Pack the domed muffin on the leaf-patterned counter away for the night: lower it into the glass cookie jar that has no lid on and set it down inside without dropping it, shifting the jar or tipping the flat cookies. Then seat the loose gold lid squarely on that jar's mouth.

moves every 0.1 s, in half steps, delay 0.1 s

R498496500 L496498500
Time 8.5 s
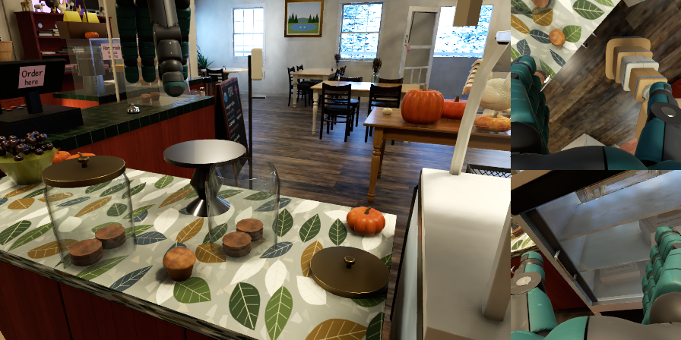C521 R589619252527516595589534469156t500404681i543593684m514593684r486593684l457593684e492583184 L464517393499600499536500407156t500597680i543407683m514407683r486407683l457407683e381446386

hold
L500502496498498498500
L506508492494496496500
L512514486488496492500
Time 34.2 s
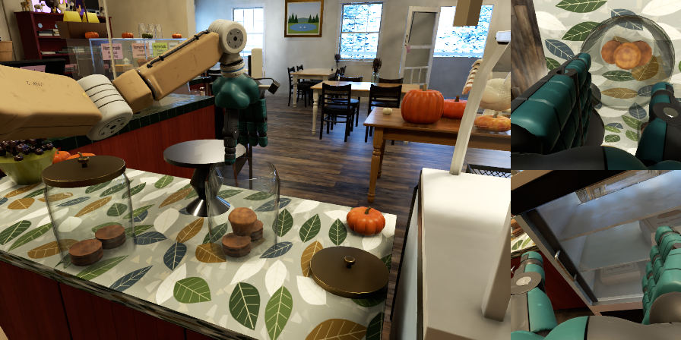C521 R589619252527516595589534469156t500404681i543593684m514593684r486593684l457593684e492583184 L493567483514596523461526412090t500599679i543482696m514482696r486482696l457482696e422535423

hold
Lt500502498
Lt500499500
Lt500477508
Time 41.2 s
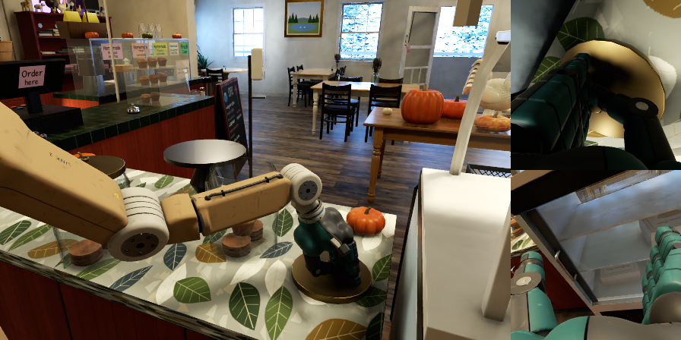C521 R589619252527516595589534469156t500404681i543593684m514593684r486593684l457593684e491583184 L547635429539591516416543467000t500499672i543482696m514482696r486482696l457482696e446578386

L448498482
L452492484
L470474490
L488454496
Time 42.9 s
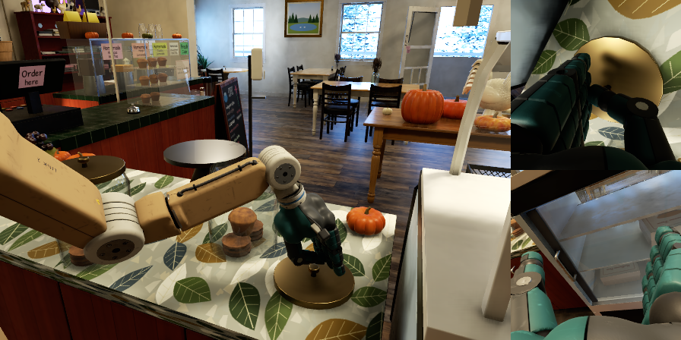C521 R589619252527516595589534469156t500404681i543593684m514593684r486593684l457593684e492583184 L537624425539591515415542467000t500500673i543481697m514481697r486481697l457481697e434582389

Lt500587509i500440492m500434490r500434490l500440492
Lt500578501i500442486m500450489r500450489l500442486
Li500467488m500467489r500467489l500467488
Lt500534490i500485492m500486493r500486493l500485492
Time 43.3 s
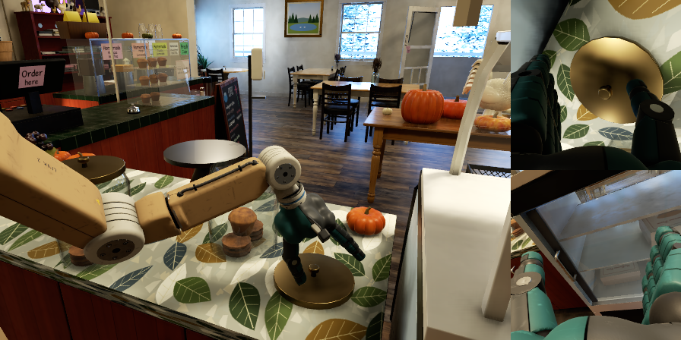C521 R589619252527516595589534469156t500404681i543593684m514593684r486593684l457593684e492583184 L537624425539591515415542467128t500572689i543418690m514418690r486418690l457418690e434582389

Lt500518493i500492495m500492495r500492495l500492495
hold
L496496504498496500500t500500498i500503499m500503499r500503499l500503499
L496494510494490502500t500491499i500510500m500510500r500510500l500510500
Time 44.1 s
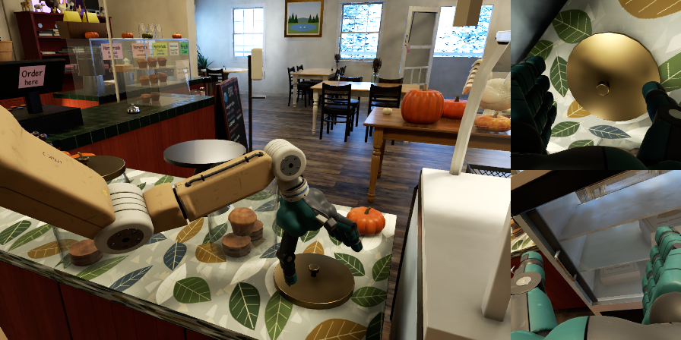C521 R589619252527516595589534469156t500404681i543593684m514593684r486593684l457593684e492583184 L536624428533594511419534452137t500584681i543421684m514421684r486421684l457421684e438579392

L494492514484474510500t500489500i500512500m500512500r500512500l500512500
L494492514486476512500t500488500i500512500m500512500r500512500l500512500
L494492514486476512500t500489500i500512500m500512500r500512500l500512500
L494492514486474512500t500489500i500512500m500512500r500512500l500512500
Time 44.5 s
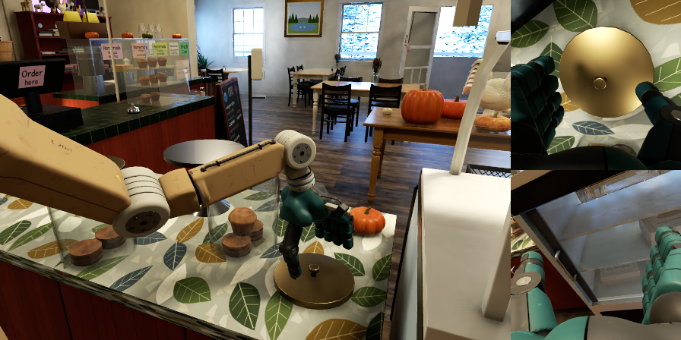C521 R589619252527516595589534469156t500404681i543593684m514593684r486593684l457593684e491583184 L535623432522597504428520434113t500573681i543435684m514435684r486435684l457435684e445572395

L494494512488478510500t500489500i500512500m500512500r500512500l500512500
L496494508492484506500t500489500i500512500m500512500r500512500l500512500
L496494504496490504500t500489500i500512500m500512500r500512500l500512500
Lt500489500i500512500m500512500r500512500l500512500
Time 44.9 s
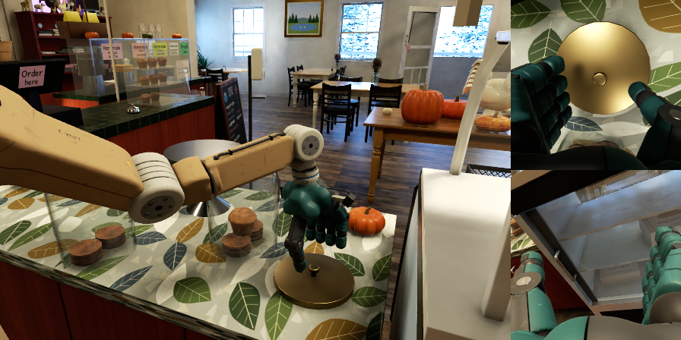C521 R589619252527516595589534469156t500404681i543593684m514593684r486593684l457593684e491583184 L535622434515599499438509422088t500562681i543448684m514448684r486448684l457448684e451566396

Lt500488500i500512500m500512500r500512500l500512500
Lt500488500i500510500m500510500r500510500l500510500
Lt500488500i500505500m500505500r500505500l500505500
Lt500488500i500504500m500504500r500504500l500504500
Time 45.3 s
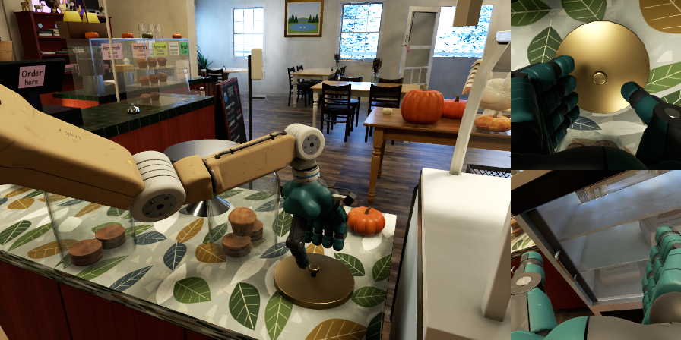C521 R589619252527516595589534469156t500404681i543593684m514593684r486593684l457593684e491583184 L535622434515599499438508422064t500551681i543461684m514461684r486461684l457461684e452565396

Lt500498500
Lt500491498i500506499m500506499r500506499l500506499
Lt500496500i500501500m500501500r500501500l500501500
Lt500494499i500502500m500502500r500502500l500502500
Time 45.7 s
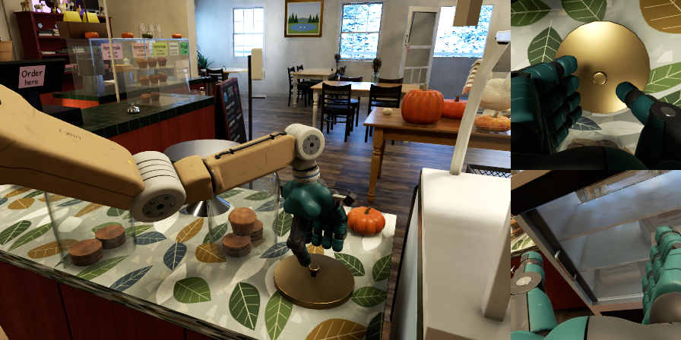C521 R589619252527516595589534469156t500404681i543593684m514593684r486593684l457593684e491583184 L535622434515599499438508422052t500543680i543465683m514465683r486465683l457465683e452565396

Lt500488498i500504499m500504499r500504499l500504499
Lt500498500i500499500m500499500r500499500l500499500
Li500498500m500498500r500498500l500498500
Lt500503501
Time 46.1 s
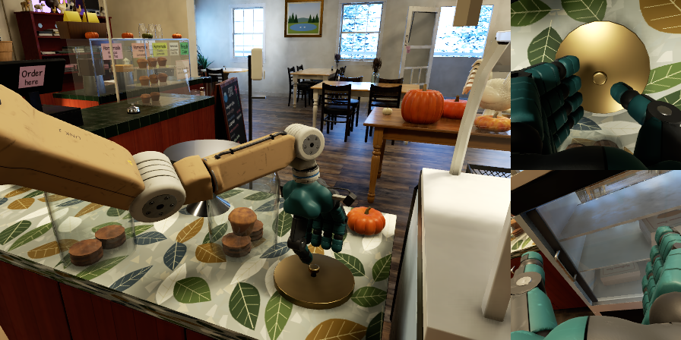C521 R589619252527516595589534469156t500404681i543593684m514593684r486593684l457593684e491583184 L535622434515599499438508422043t500536679i543467683m514467683r486467683l457467683e452565396

hold
hold
L496520498
L496542496
L496548496
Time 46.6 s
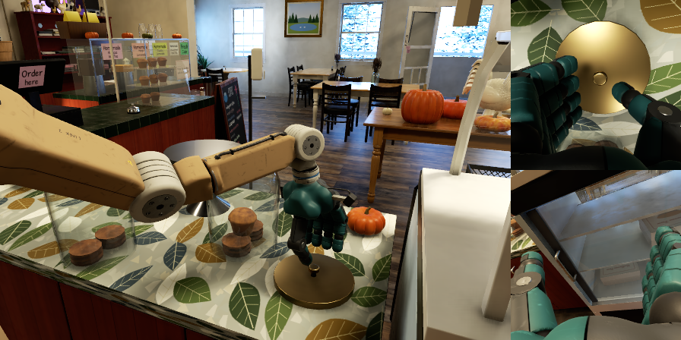C521 R589619252527516595589534469156t500404681i543593684m514593684r486593684l457593684e491583184 L535624434515599499438509422048t500538680i543465683m514465683r486465683l457465683e452566396

L496538498
L496530498
L496522498
L496510498
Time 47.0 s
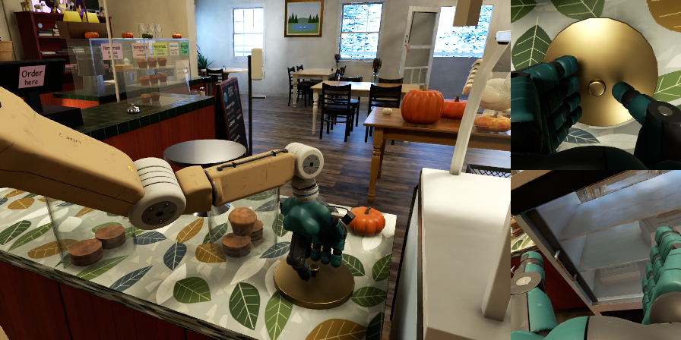C521 R589619252527516595589534469156t500404681i543593684m514593684r486593684l457593684e491583184 L535634433514599499438508422048t500538680i543465683m514465683r486465683l457465683e452568394

hold
hold
hold
Lt500495500i500505500m500505500r500505500l500505500
Lt500489500i500511500m500511500r500511500l500511500
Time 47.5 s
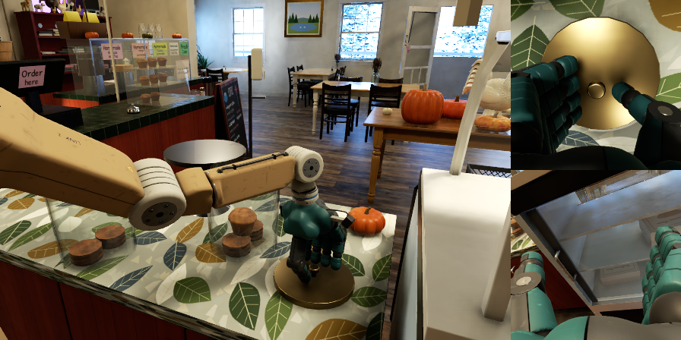C521 R589619252527516595589534469156t500404681i543593684m514593684r486593684l457593684e491583184 L535635433515599499438508422048t500538680i543465683m514465683r486465683l457465683e453568393

Lt500489500i500512500m500512500r500512500l500512500
L496500500t500489500i500512500m500512500r500512500l500512500
Lt500489500i500512500m500512500r500512500l500512500
Lt500489500i500505500m500505500r500505500l500505500
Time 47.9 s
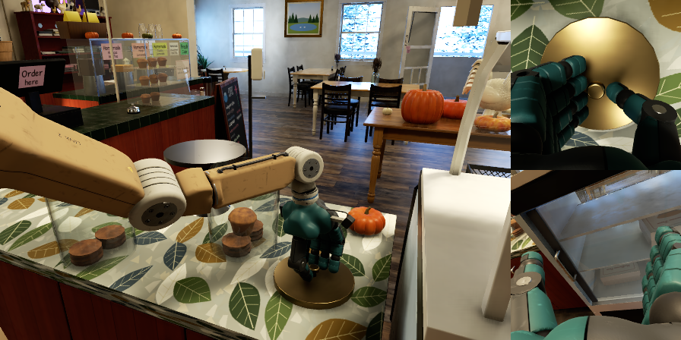C521 R589619252527516595589534469156t500404681i543593684m514593684r486593684l457593684e492583184 L535635433514599499438508422025t500528680i543478683m514478683r486478683l457478683e453568393

Lt500501500i500505500m500501500r500505500l500505500
Lt500496498i500501499m500501499r500501499l500501499
Lt500488495i500505498m500505498r500505498l500505498
Lt500479491i500508496m500508496r500508496l500508496
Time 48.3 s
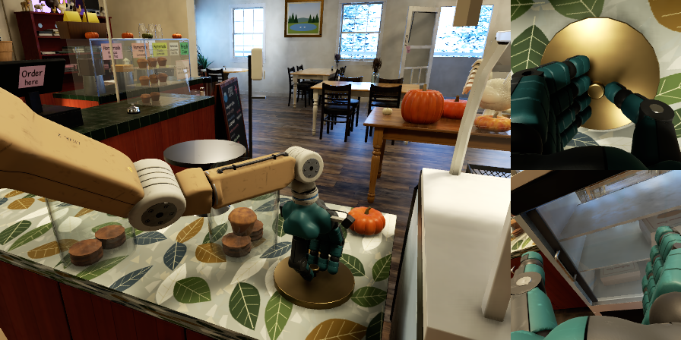C521 R589619252527516595589534469156t500404681i543593684m514593684r486593684l457593684e492583184 L535635433515599499438508422019t500526680i543481684m514481684r486481684l457481684e452568393

Lt500477491i500509497m500509497r500509497l500509497
Lt500478491i500509497r500509497l500509497
hold
hold
L496470500
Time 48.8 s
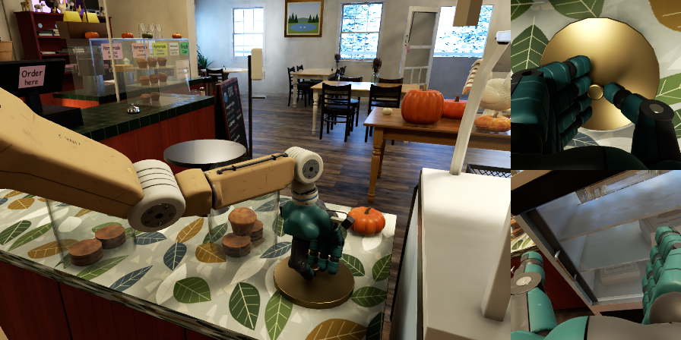C521 R589619252527516595589534469156t500404681i543593684m514593684r486593684l457593684e491583184 L535635433515599500438509422016t500524679i543482683m514482683r486482683l457482683e452568393

L496438500
L498406502
L496390504
L496382506498498498500
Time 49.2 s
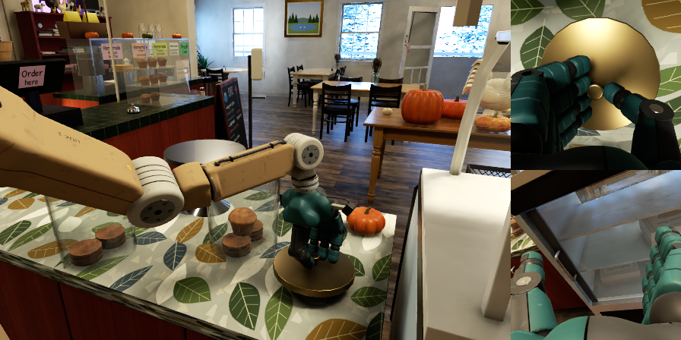C521 R589619252527516595589534469156t500404681i543593684m514593684r486593684l457593684e491583184 L534625433515599500438509422016t500524679i543482683m514482683r486482683l457482683e451567396

L496382508498496498500
L496384510498496498500
L496386514498494498500
L492384520498492496500
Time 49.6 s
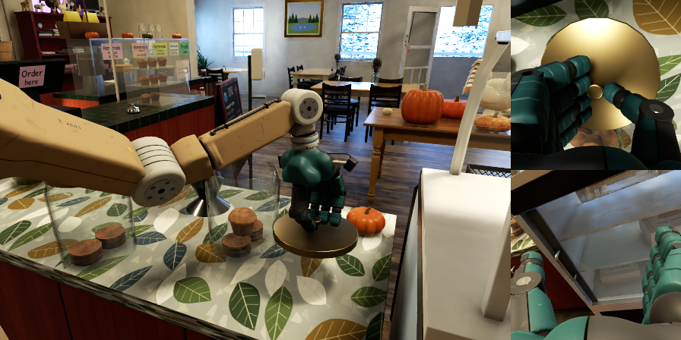C521 R589619252527516595589534469156t500404681i543593684m514593684r486593684l457593684e491583184 L534600435516599500440509420016t500524679i543482683m514482683r486482683l457482683e451559402

L488386528498490494500
L482396544496484490500
L476408556494478488500
L460426568494474490500
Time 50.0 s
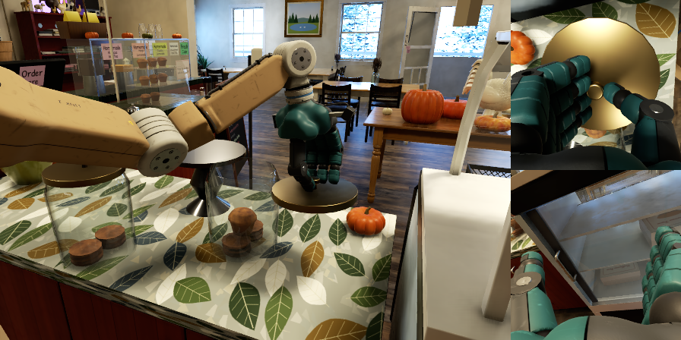C521 R589619252527516595589534469156t500404681i543593684m514593684r486593684l457593684e491583184 L532577442521598500448511415016t500524679i543482683m514482683r486482683l457482683e450546409

L444444574496474492500
L426470570500476496500
L414492564502480500500
L408506558502482504500
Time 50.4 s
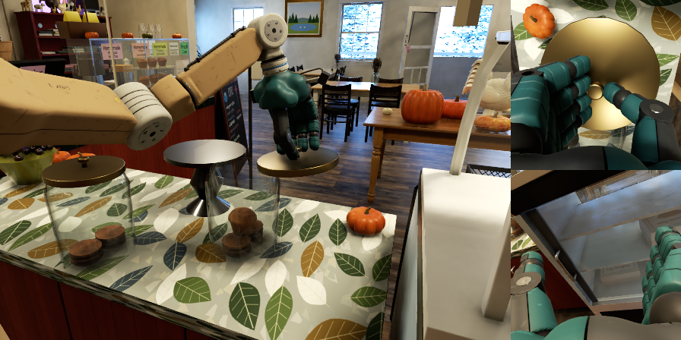C521 R589619252527516595589534469156t500404681i543593684m514593684r486593684l457593684e491583184 L521565458526597501466511407016t500524679i543482683m514482683r486482683l457482683e440537417

L408510554500484508500
L408512552500482512500
L412508546502482514500
L428506536502486512500
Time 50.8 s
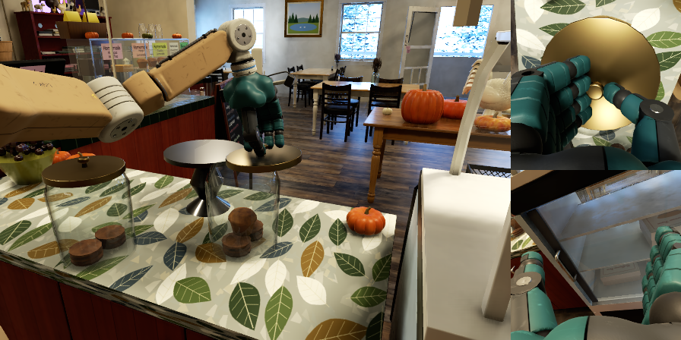C521 R589619252527516595589534469156t500404681i543593684m514593684r486593684l457593684e492583184 L501568471520598505478509403016t500524679i543482683m514482683r486482683l457482683e426535422

L450502522500490508500
L474498508m500510497
L492496500
L498494496
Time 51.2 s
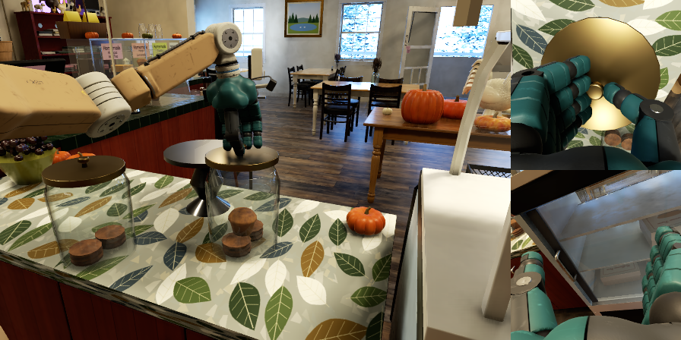C521 R589619252527516595589534469156t500404681i543593684m514593684r486593684l457593684e492583184 L490570477514599506485508401016t500524679i543482683m514482683r486482683l457482683e421533423

hold
L496496496
L496508496
L498518496
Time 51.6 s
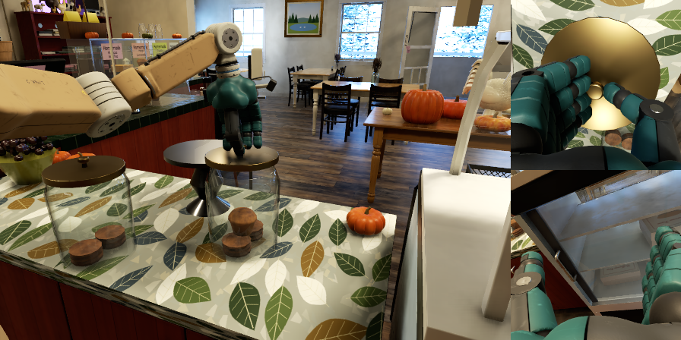C521 R589619253527516595589534469156t500404681i543593684m514593684r486593684l457593684e492583184 L490570477513599506485508401016t500524679i543482683m514482683r486482683l457482683e421534423

L498520496
L498518496
L498512494
L498508494
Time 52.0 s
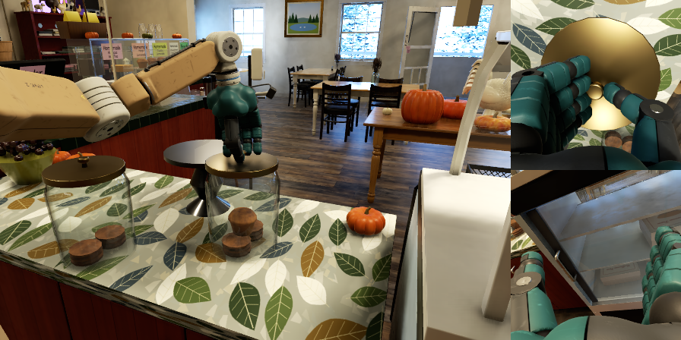C521 R589619252527516595589534469156t500404681i543593684m514593684r486593684l457593684e492583184 L490575477513599506485508401016t500524679i543482683m514482683r486482683l457482683e420536423

hold
hold
hold
L498504496t500485494i500507497m500507497r500507497l500507497
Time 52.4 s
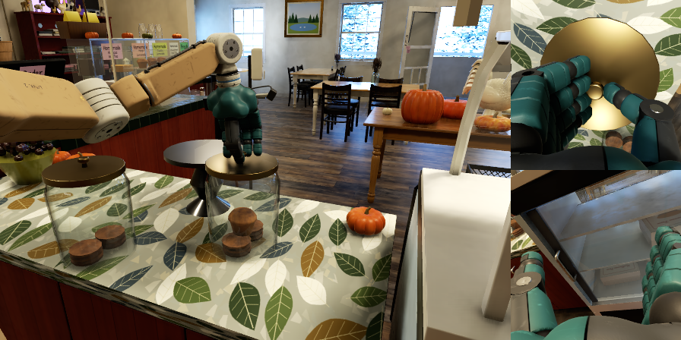C521 R589619252527516595589534469156t500404681i543593684m514593684r486593684l457593684e492583184 L490576477513599508485510402016t500524679i543482683m514482683r486482683l457482683e420536423

L498502496t500495498i500502499m500502499r500502499l500502499
L498498496t500501500i500499500m500499500r500499500l500499500
L498496496t500501500i500499500m500499500r500499500l500499500
L498494496t500502500i500498500m500498500r500498500l500498500
L498492496t500502500i500497500m500497500r500497500l500497500
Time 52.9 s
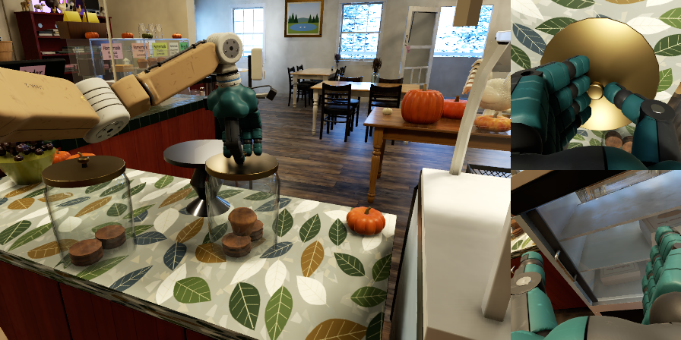C521 R589619253527516595589534469156t500404681i543593684m514593684r486593684l457593684e492583184 L490575477513599507485509401019t500526679i543481683m514481683r486481683l457481683e420536423

L496488496t500506500i500493500m500492500r500492500l500493500
L496482496t500514500i500487500m500486500r500486500l500487500
L498468496t500518501i500483500m500482500r500482500l500483500
L496454494502498500500t500520501i500481500m500481500r500481500l500481500
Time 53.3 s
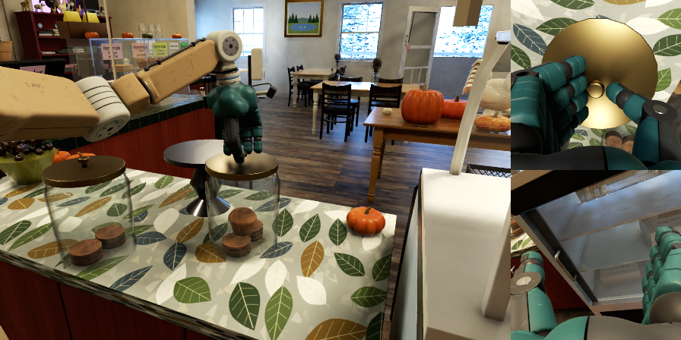C521 R589619252527516595589534469156t500404681i543593684m514593684r486593684l457593684e492583184 L490574477513599506485508401031t500531679i543474683m514474683r486474683l457474683e420535423

L488442480510498498500t500521501i500481500m500481500r500481500l500481500
L480434466520500494500t500521500i500481500m500481500r500481500l500481500
L472440456526498494500t500522500i500481500m500481500r500481500l500481500
L470452454528498492500t500522500i500481500m500481500r500481500l500481500
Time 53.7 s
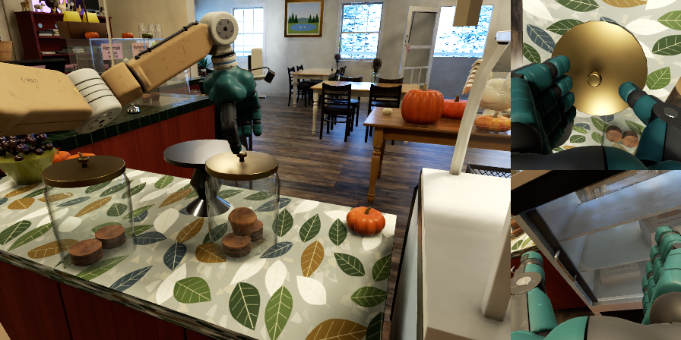C521 R589619253527516595589534469156t500404681i543593684m514593684r486593684l457593684e492583184 L488563474515598515486517402074t500551681i543451683m514451683r486451683l457451683e413531425

L476466460522500494500t500522500i500481500m500481500r500481500l500481500
L484476472512500496500t500520500i500481500m500481500r500481500l500481500
L494488486504500496500t500522499i500483500m500483500r500483500l500483500
Lt500522500i500481500m500481500r500481500l500481500
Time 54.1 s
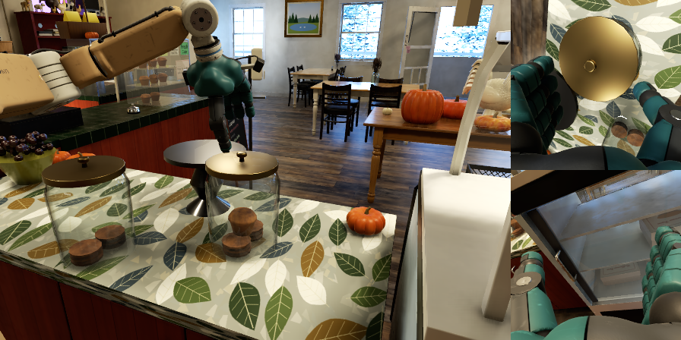C521 R589619252527516595589534469156t500404681i543593684m514593684r486593684l457593684e492583184 L484555466519593532488535407119t500574681i543429684m514429684r486429684l457429684e396523425

L496496498t500514501i500483500m500483500r500483500l500483500
hold
Lt500504499
hold
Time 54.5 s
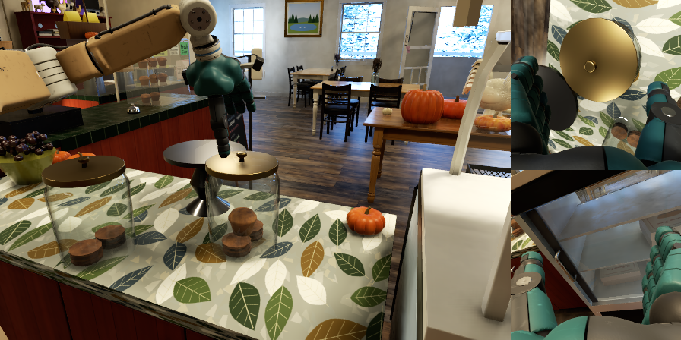C521 R589619253527516595589534469156t500404681i543593684m514593684r486593684l457593684e492583184 L484555466520593532489534407156t500594682i543408684m514408684r486408684l457408684e395521425

L496496494
L494496492
hold
hold
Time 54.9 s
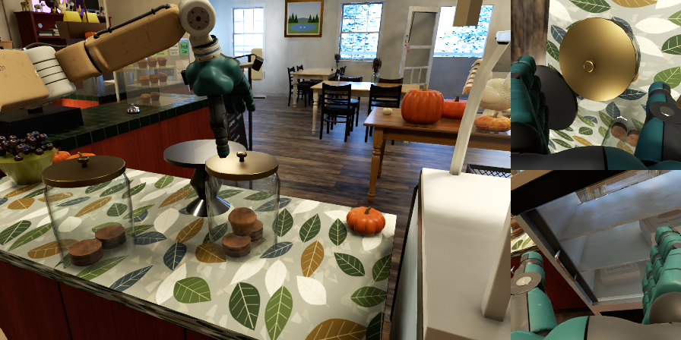C521 R589619252527516595589534469156t500404681i543593684m514593684r486593684l457593684e492583184 L483555465519593532489534407156t500596681i543406684m514406684r486406684l457406684e394521425

hold
hold
hold
hold
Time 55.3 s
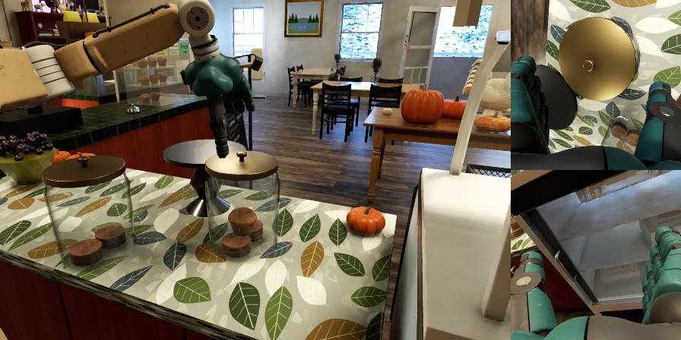C521 R589619252527516595589534469156t500404681i543593684m514593684r486593684l457593684e492583184 L483555465519593532489534407156t500596681i543406684m514406684r486406684l457406684e394520425

hold
hold
hold
hold
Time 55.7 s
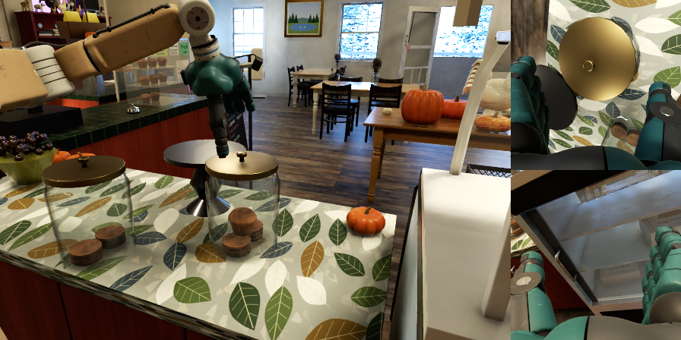C521 R589619252527516595589534469156t500404681i543593684m514593684r486593684l457593684e492583184 L483555465520593532489534407156t500596681i543406684m514406684r486406684l457406684e394520425

done
